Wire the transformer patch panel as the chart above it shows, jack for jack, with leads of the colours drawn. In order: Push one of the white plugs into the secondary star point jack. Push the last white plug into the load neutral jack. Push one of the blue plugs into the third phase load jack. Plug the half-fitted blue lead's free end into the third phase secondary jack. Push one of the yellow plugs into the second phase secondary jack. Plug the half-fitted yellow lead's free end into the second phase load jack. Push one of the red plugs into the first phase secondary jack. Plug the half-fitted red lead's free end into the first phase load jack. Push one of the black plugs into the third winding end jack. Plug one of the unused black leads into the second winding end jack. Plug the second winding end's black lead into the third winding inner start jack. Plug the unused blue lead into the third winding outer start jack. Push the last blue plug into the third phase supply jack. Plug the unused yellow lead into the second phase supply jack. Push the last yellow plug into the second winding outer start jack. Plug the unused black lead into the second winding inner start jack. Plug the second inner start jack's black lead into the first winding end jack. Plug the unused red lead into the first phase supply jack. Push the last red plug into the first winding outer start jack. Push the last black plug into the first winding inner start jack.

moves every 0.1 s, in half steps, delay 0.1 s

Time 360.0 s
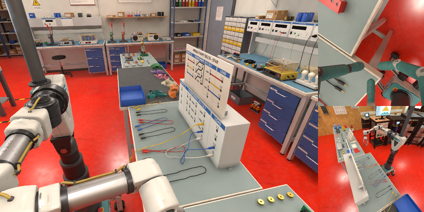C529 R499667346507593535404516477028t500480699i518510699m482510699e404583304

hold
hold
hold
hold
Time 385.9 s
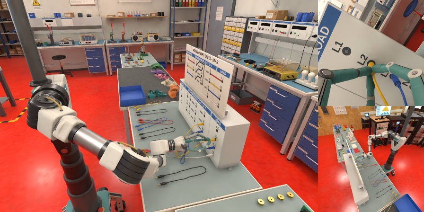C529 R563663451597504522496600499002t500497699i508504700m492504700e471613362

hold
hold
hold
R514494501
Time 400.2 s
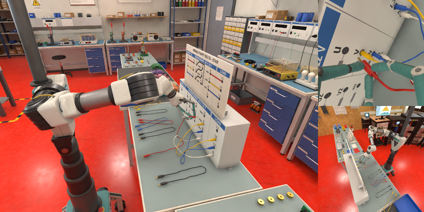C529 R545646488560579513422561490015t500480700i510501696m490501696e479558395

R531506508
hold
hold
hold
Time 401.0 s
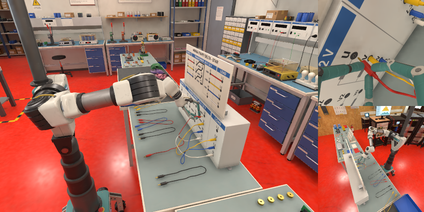C529 R552647490561578515424563481015t500480700i510501696m490501696e480560397

R510494502
R511496505
R511496505
R511496505
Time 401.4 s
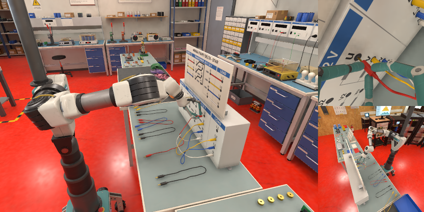C529 R554647490560578518425563477015t500480700i510501696m490501696e480560396

R513496505
R516496504e501500513
R516496504
R514496503
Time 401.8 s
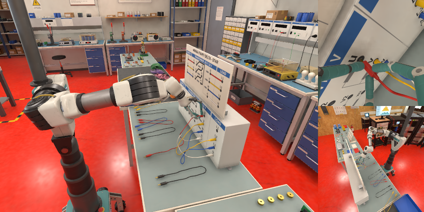C529 R556647491560578518425562477015t500480700i510503696m490503696e480560397

R510498502
hold
hold
hold
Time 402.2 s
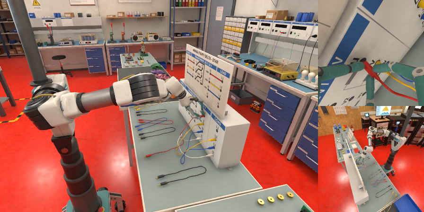C529 R557646491560578518425562477016t500480700i510504696m489504696e480560398

R500502500504502483500t500502500i503504503m497504503
R496504499509504465500t500509497i495499500m505499500
R492510500513504450500t500518493i483490493m517491493e515582467
R487510501515504440500t500500501i503502501m498502501e516604467
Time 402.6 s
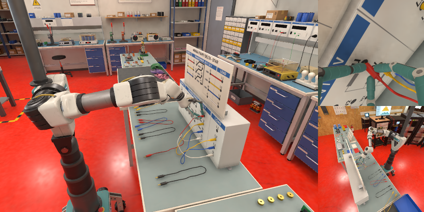C529 R558647491568571519432571480013t500487698i510506698m488506698e480562397

R484510500519504433500i505504502m497504502
R479512501519504431500t500491504i506506503m496505503e508628485
R469516500519504431500i503502501e502634492
R461516499519504433500t500500499i499500500m499500500e496632507
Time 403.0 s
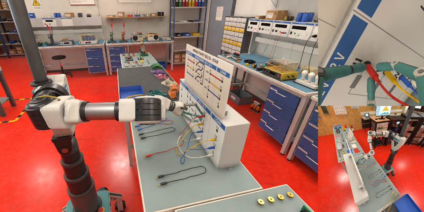C529 R558647491589541522461591488022t500483700i515509700m485509700e483578392

R461516499517504438500t500501499m501499499e491624512
R465516500515502448500i499499500e486610513
R475510500511502466500e488578507
hold
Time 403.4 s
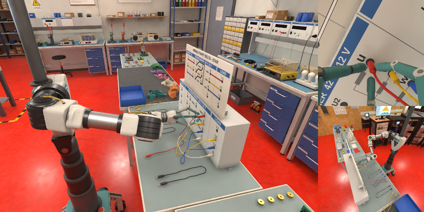C529 R553648490597509522492600497020t500484699i514508700m486509700e482598394

hold
hold
hold
hold
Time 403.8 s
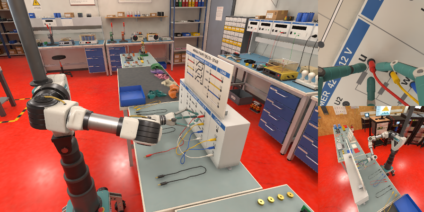C529 R552648490598503522497600499020t500484699i514508700m486509700e481603395

hold
hold
R495498503
hold
hold
R498498501
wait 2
Rt500504501i495497500m504497500
R498500500
R499502498t500505500i495497500m504497500
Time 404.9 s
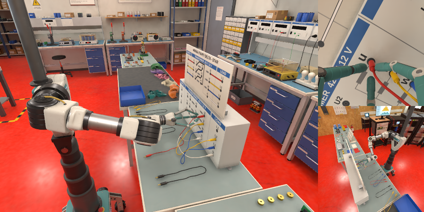C529 R552648490597504522497600499015t500486700i512507700m488507700e481604395

Rt500506500i495497500m505498500
R502496500t500506500i495497500m505498500
R507492504t500506500i494497500m505498500
R514490503t500503499i495498498m504498499
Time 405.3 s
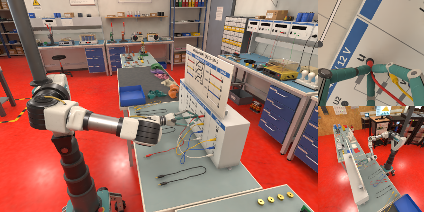C529 R552648490597504522497600499004t500493700i507504701m492505700e481604394

R517492504t500507497i489494495m510494496
R524494504t500511495i484491492m516491493
R526494502t500512496i483490493m517490493
R530494503t500511496
